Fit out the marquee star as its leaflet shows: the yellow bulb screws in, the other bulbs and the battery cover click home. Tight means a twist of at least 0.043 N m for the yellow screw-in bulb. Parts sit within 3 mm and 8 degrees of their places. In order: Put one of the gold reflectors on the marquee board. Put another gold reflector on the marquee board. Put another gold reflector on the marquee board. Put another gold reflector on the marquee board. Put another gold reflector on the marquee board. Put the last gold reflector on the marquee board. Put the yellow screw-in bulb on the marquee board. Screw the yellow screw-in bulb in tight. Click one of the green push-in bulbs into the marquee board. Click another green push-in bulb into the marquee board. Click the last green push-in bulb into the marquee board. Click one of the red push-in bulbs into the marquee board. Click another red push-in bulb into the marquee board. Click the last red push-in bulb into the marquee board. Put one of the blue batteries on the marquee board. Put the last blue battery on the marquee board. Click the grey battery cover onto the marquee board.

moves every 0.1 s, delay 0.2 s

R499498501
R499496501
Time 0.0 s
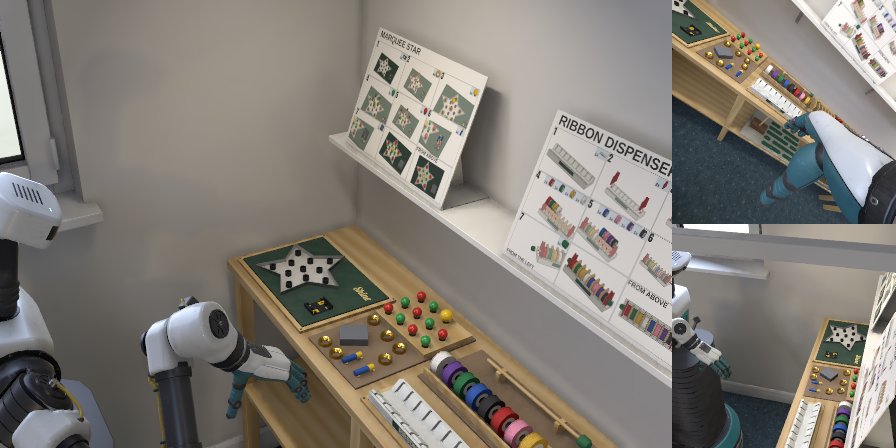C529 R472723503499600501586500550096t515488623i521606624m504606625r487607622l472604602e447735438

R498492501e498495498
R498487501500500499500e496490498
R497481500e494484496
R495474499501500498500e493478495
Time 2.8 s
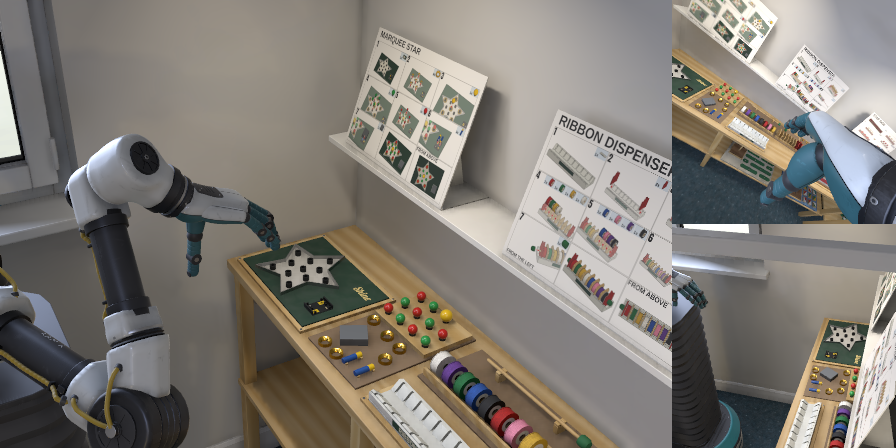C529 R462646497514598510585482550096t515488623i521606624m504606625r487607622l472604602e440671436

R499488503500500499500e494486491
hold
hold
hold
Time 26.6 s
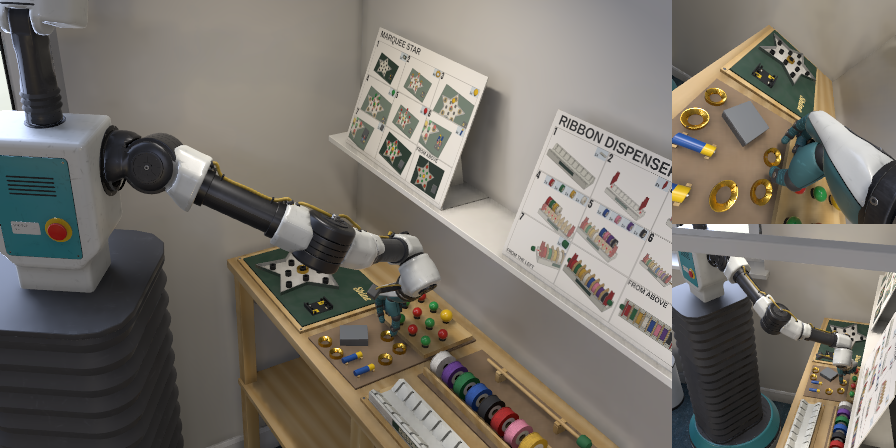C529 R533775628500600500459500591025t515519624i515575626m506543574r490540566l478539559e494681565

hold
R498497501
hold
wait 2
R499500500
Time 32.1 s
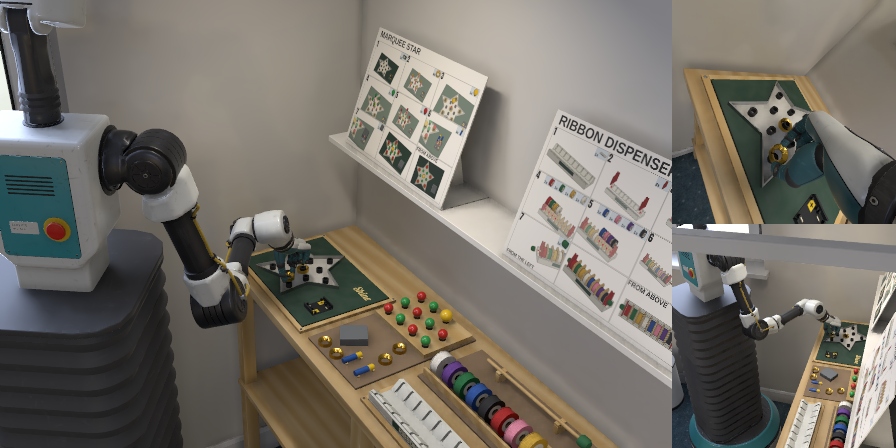C529 R471774679500600500540500592015t516527624i514569626m507545563r490543556l478542551e443726578

hold
hold
R499500500
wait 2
Rt499509498
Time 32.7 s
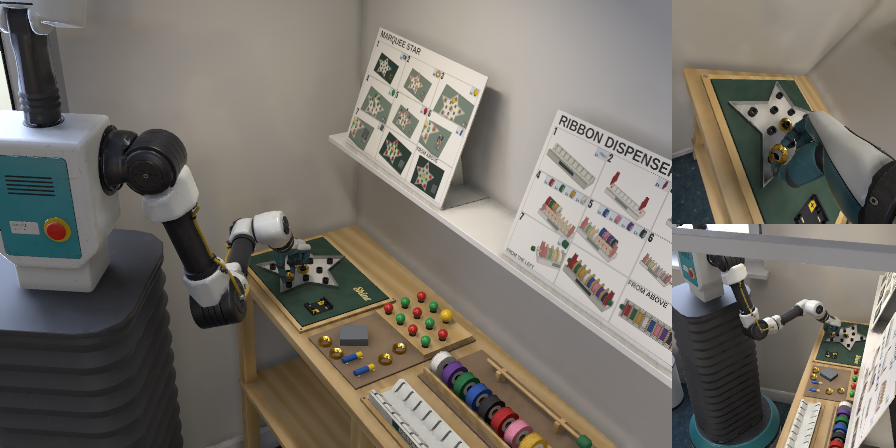C529 R471774679500600500540500592015t515527624i514569626m507545563r490543556l478542551e442726578

hold
hold
R500500498
R500502496
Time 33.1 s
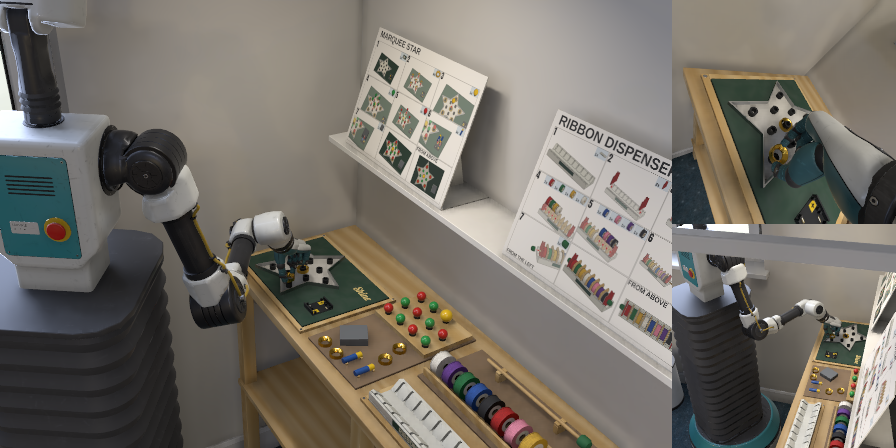C529 R471775679500600500540500592015t514527624i514569626m507545563r490543556l478542551e442726579

R500505497
R500506499
R499507500
R499506500
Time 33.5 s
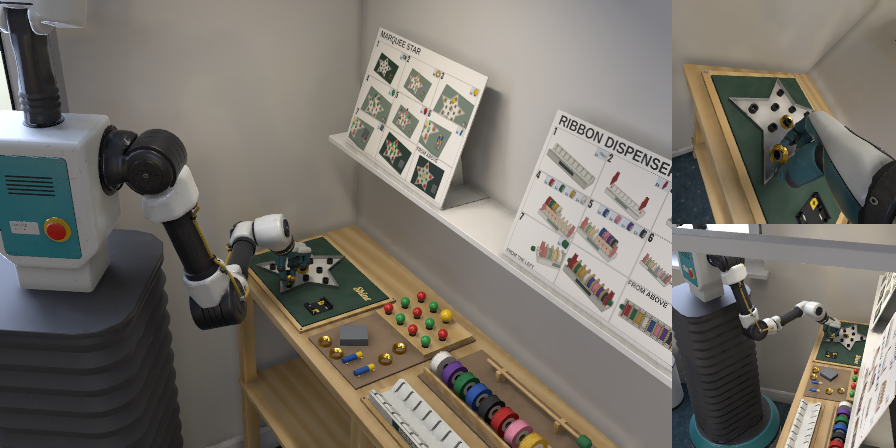C529 R472776678500600500540500592015t514527624i514569626m507545563r490543556l478542551e442726578

R499505500
R499503500t501506499i502493499
R499501500t500502500i500498500
Rt500499500i500501500
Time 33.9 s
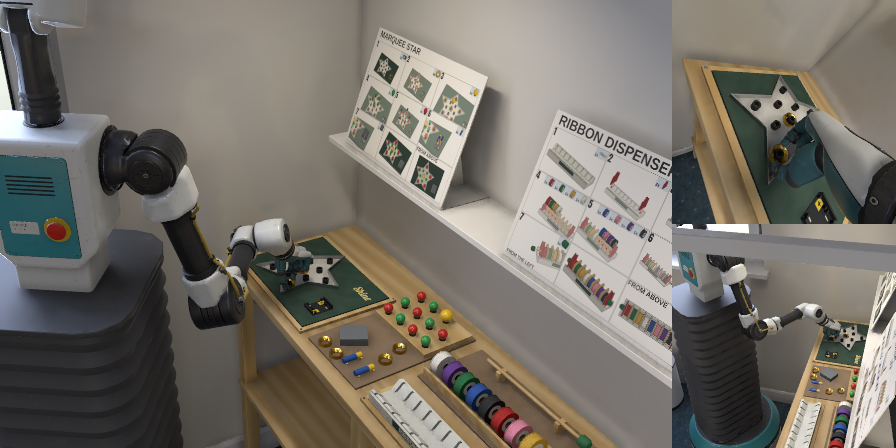C529 R472779678500600500540500592015t514527624i514569626m507545563r490543556l478542551e442727578

Rt500497500i500503500
Rt500495500i500505500
Rt500494500i500504499m500499505r500498504l500498503
Rt500494500i500502499m500498507l500499503
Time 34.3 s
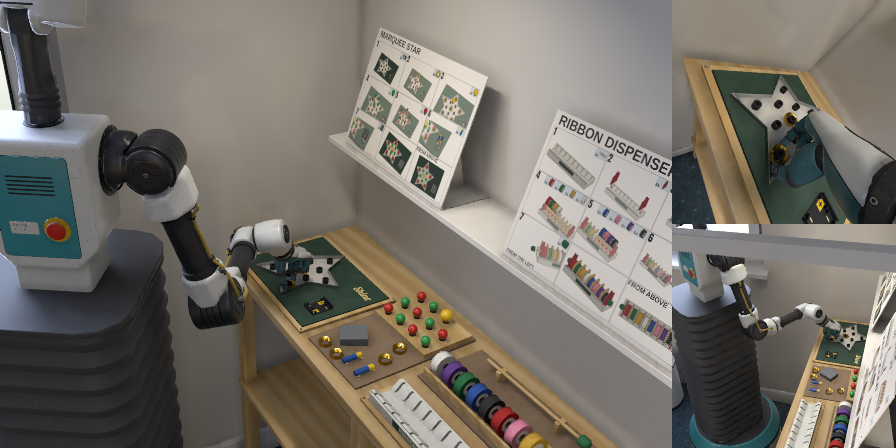C529 R472780678500600500540500592018t515525624i515571626m507545563r490543556l478542551e441727578

Rt499494500i500499499m500498508r500498507l501498506
Rm500500506r500500504l501499503
R499499499499500500500t498495500m500501504r500500502l501498503
Rt498495500m500501503r500500502l501499503
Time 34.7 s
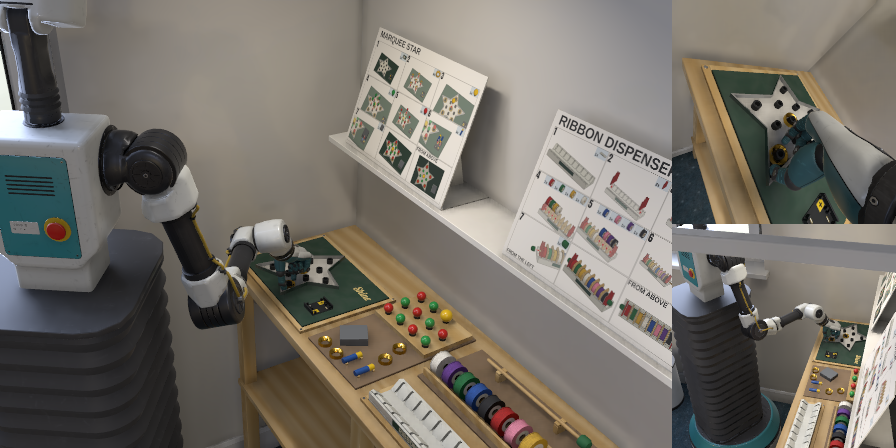C529 R472780678500600500540500592022t516522624i515574625m507542570r490541561l478540555e441727578

Rt498495500
Rr500500502
Rt498495501r500500502l500500501
R499497499
R499493499r500499501
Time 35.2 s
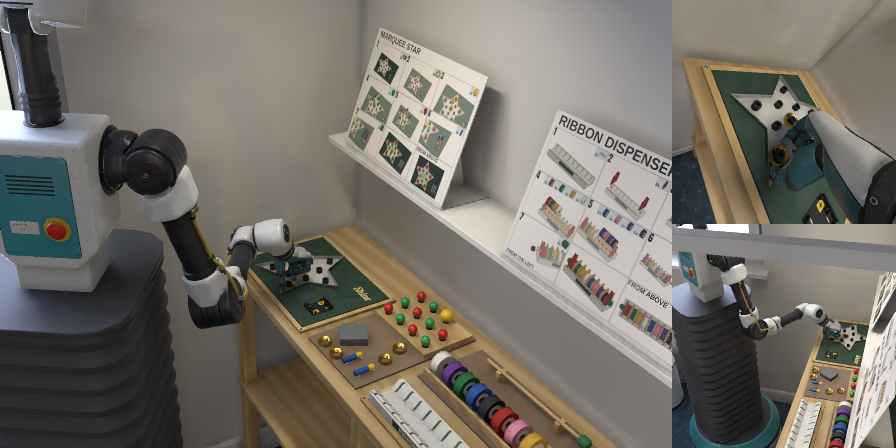C529 R472780678500600500540500591023t515520624i515573625m507543574r490541564l479539559e441727578

R499488499
R500484499
R502481497500501500500t499495500i501501500
R506478494500503500500t500501500
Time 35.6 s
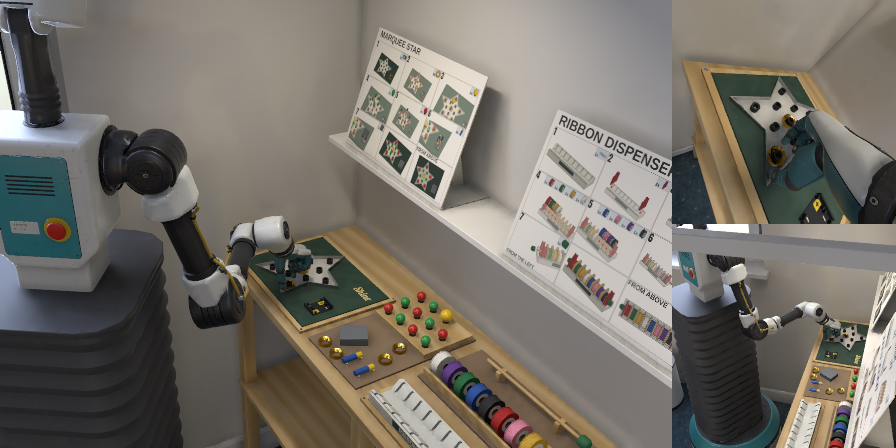C529 R472777678500600500540500591027t514517625i515573625m507543574r490540566l479539559e442726578

R513481487500508500500t501503499i500501500
R522488479500515500500
R531496470500524500500t501502500
R540498463500532499500
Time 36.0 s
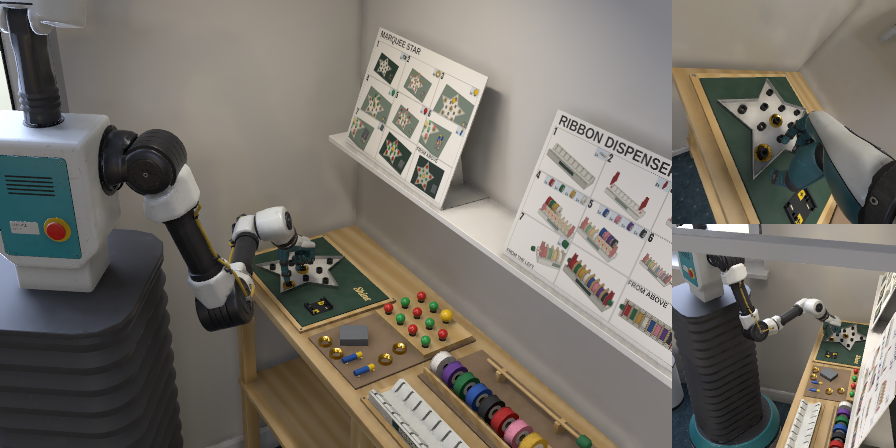C529 R474770676500600500545500589028t514516625i515574625m507543574r490540566l479539559e446725575

R547498456500538499500
R551498453500541499500
R553498451500542500500
R553498451500543500500
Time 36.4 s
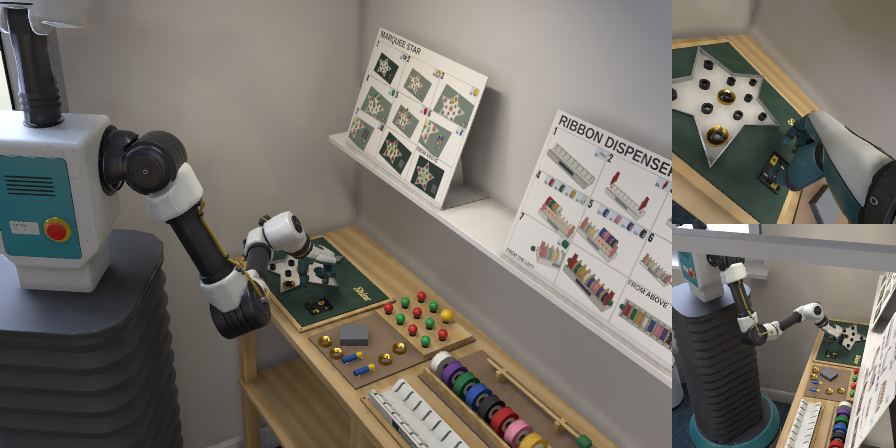C529 R492770659500600500581500559026t515518625i515574625m507543574r490540566l479539559e455721566

R553498450500543499500
R553499450500544499500
R554499450499543500500
R552498453499542500500
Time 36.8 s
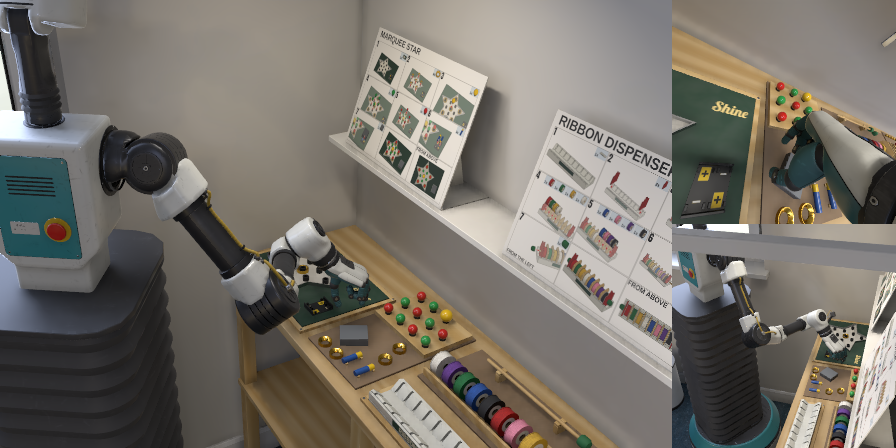C529 R514770639500600500600500505026t515518625i515574625m507543574r490540566l479539559e469712559

R547499457499538500500
R539502463500533500500
R527507475500525500500
R514511487499518499500
